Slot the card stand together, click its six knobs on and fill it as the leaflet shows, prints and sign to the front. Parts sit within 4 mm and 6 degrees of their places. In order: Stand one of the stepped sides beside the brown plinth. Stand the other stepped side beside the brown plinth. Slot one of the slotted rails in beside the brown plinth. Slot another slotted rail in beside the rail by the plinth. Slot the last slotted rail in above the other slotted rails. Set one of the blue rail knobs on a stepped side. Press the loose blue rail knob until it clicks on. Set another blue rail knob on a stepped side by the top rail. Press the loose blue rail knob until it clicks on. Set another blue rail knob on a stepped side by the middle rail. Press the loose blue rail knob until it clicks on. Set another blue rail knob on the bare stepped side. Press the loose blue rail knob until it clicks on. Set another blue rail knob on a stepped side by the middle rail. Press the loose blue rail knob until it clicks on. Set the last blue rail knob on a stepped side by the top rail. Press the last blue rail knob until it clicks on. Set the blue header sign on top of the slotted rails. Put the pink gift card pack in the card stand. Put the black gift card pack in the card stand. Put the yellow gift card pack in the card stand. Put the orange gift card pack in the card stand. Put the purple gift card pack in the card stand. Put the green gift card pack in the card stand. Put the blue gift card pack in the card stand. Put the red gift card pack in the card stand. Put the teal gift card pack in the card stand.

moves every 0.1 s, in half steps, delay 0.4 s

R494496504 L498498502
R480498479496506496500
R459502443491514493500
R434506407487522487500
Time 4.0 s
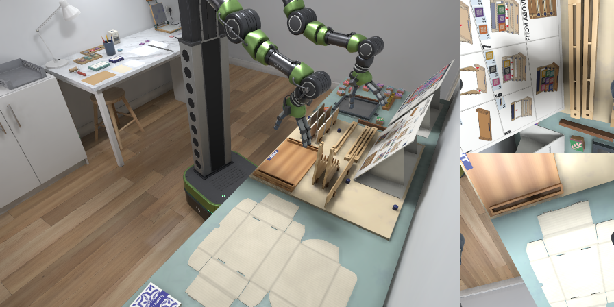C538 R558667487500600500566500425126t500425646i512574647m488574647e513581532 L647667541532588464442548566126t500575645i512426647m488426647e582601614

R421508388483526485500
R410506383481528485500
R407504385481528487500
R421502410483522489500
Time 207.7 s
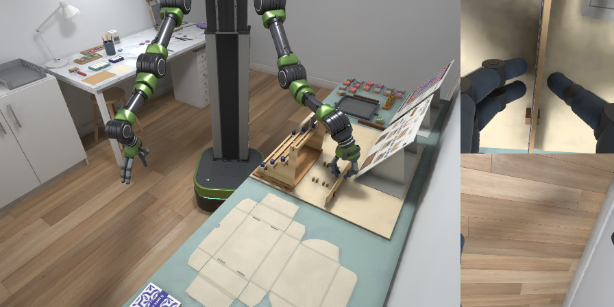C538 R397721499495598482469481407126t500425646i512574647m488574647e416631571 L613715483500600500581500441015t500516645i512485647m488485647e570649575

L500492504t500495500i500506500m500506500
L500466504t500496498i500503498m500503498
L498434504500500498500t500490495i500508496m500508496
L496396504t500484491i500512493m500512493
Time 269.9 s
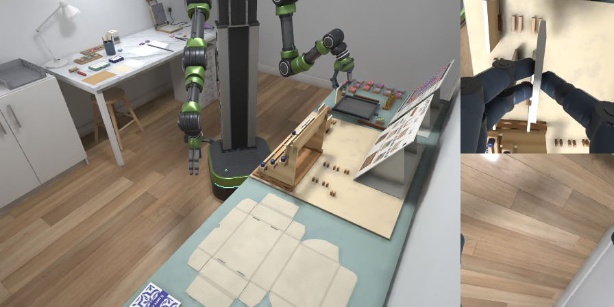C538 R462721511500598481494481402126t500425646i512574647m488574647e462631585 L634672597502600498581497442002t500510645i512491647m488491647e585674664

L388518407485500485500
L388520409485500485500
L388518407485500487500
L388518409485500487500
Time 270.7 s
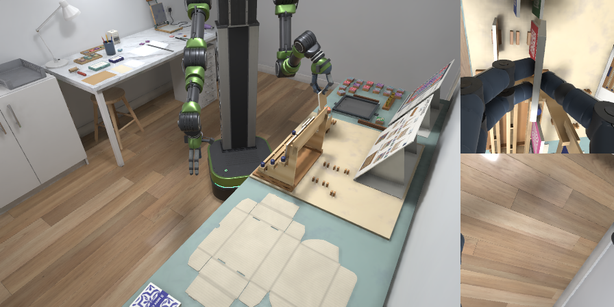C538 R462721511500598481494481402126t500425646i512574647m488574647e462631585 L604668571516598486580479444002t500510645i512491647m488491647e575672655

L397534416485502487500
L414552429487502489500
L438564451
L464566471494502496500
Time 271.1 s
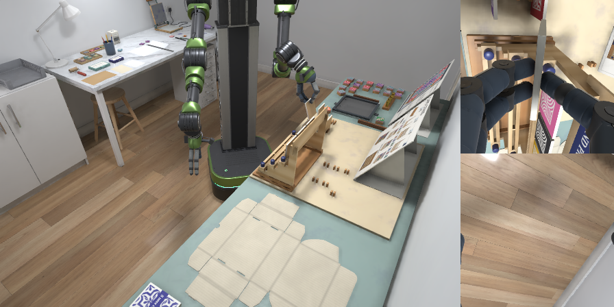C538 R462721511500598481494481402126t500425646i512574647m488574647e462631585 L587671556524595479578468446002t500510645i512491647m488491647e568670650

L483554487
L494534496
L498516500
hold
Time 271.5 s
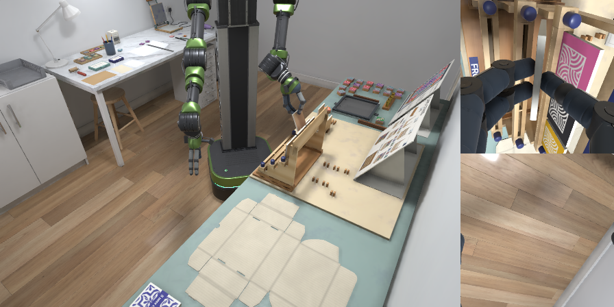C538 R462721511500598481494481402126t500425646i512574647m488574647e462631585 L572678543530591472575460448002t500510645i512491647m488491647e562668645

hold
hold
hold
hold
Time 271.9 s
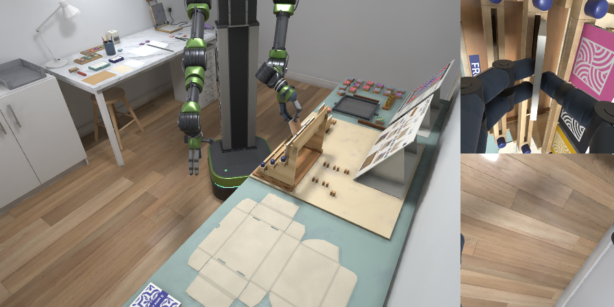C538 R462721511500598481494481402126t500425646i512574647m488574647e462631585 L570685541530591471574458448002t500510645i512491647m488491647e562668646

hold
L502498504
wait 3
L502502502
L504506502500500502500
L502508502
L500508504
L498506506
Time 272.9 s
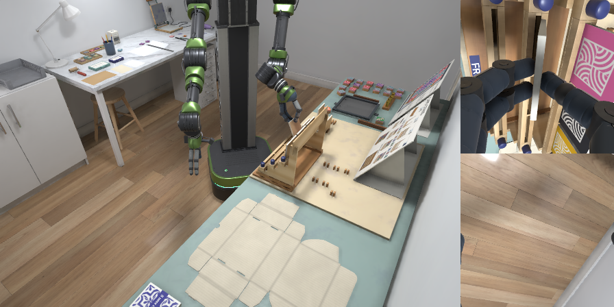C538 R462721511500598481494481402126t500425646i512574647m488574647e462631585 L570685541530591471574458448002t500510645i512491647m488491647e562668646

L499506508
L499504510500500502500
L501502510502500506500
L510498503509500515500
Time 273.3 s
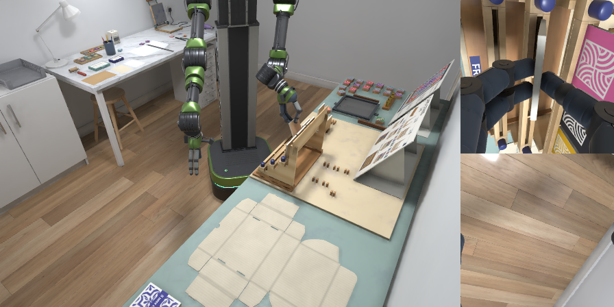C538 R462721511500598481494481402126t500425646i512574647m488574647e462631585 L570686541529591471575459448002t500510645i512491647m488491647e562668647

L520496494516500523500
L527494486520500526500
L529496482520500522500
L526500478513500511500
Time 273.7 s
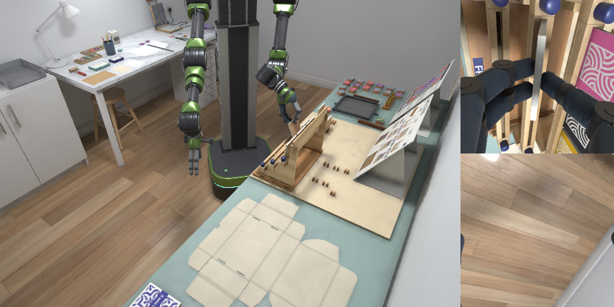C538 R462721511500598481494481402126t500425646i512574647m488574647e462631585 L570687542528591471575460447002t500510645i512491647m488491647e562669648

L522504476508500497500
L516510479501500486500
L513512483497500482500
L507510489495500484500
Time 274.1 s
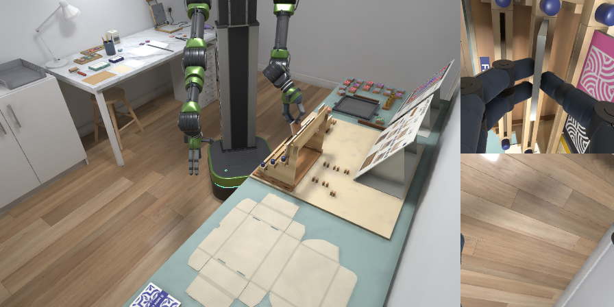C538 R462721511500598481494481402126t500425646i512574647m488574647e462631585 L573687541517596480579474445002t500510645i512491647m488491647e564666642

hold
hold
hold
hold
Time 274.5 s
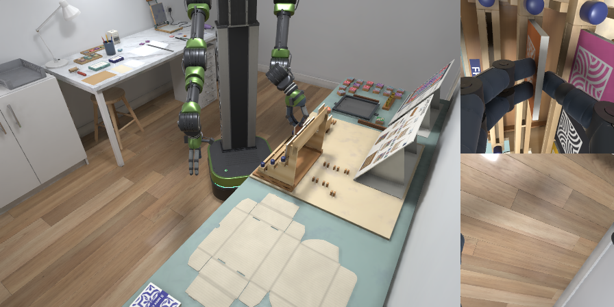C538 R462721511500598481494481402126t500425646i512574647m488574647e462631585 L576688537520596483578473444002t500510645i512491647m488491646e564665638

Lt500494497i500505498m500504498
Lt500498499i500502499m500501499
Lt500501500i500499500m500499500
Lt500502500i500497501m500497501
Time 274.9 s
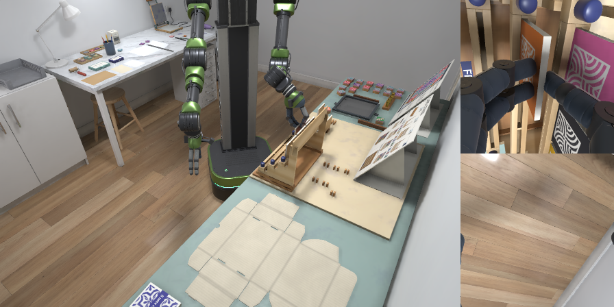C538 R462721511500598481494481402126t500425646i512574647m488574647e462631585 L576689536524595481577469444002t500511646i512491646m488492646e564665639

Lt500503500i500496501m500496501
Lt500503499i500495500m500495500
Lt500503500
hold
L502492504t500501500
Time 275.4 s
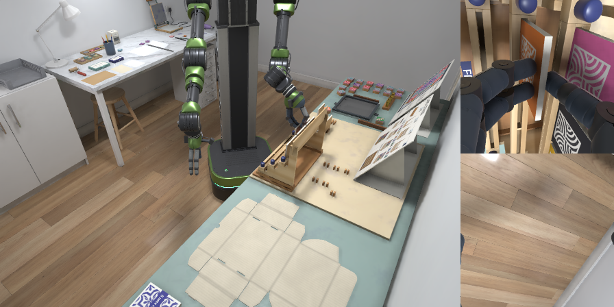C538 R462721511500598481494481402126t500425646i512574647m488574647e462631585 L576689536524595481577469444005t500513646i512491646m488491646e564665639

L502468506m500499501
L507442513502500502500
L521440542507500509500
L538456577511500515500i500499500
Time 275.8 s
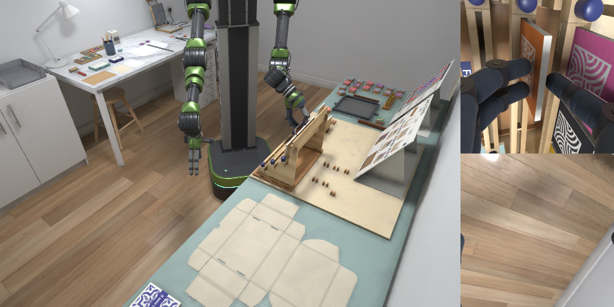C538 R462721511500598481494481402126t500425646i512574647m488574647e462631585 L576689536524595481577469444013t500516646i512486646m488486646e564665639

L553490606516500521500
L560520622518500523500
L562544627520500524500
L560556626520500524500
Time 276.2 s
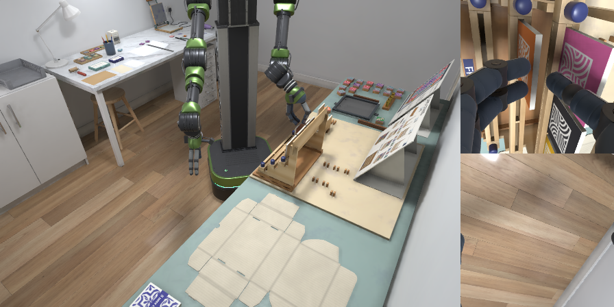C538 R462721511500598481494481402126t500425646i512574647m488574647e462631585 L577683538523596482578471444014t500517646i512486646m488485647e564664638

L553568610518500521500
L543578591513500517500
L529578564509500511500
L517570541507500507500
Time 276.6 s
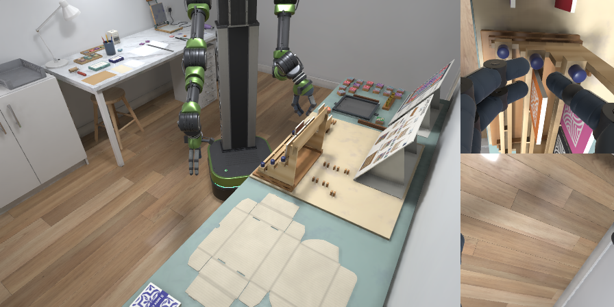C538 R462721511500598481494481402126t500425646i512574647m488574647e462631585 L585684555512599490580485442015t500517646i512485646m488485647e570670648

L508548521
hold
hold
hold
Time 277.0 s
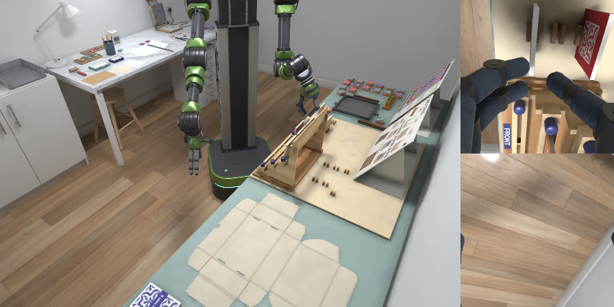C538 R462721511500598481494481402126t500425646i512574647m488574647e462631585 L592695571502600498581498441015t500517646i512485646m488485647e573674661

hold
hold
L500514500498498500500
L500526500
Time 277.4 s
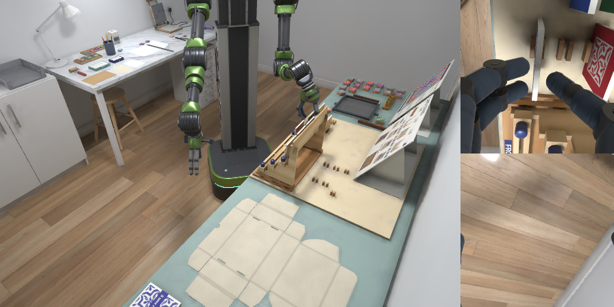C538 R462721511500598481494481402126t500425646i512574647m488574647e462631585 L593701573500600500581500441015t500517646i512485646m488485647e574675665

L500536500
L500536502
L500532502
L500526502
L500516502
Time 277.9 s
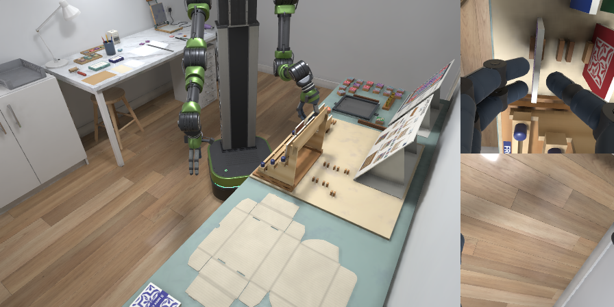C538 R462721511500598481494481402126t500425646i512574647m488574647e462631585 L593703573500600500581500442015t500517646i512485646m488485647e574675665

hold
hold
hold
Lt500496500i500503501m500505500
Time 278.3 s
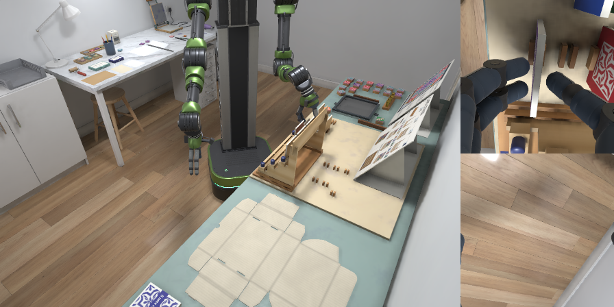C538 R462721511500598481494481402126t500425646i512574647m488574647e462631585 L593708573500600500581500442015t500517646i512485646m488485647e574675667

Lt500495500i500504501m500506500
Lt500495500i500505500m500506500
Lt500495500i500506500m500506500
Lt500495500i500506500m500506500
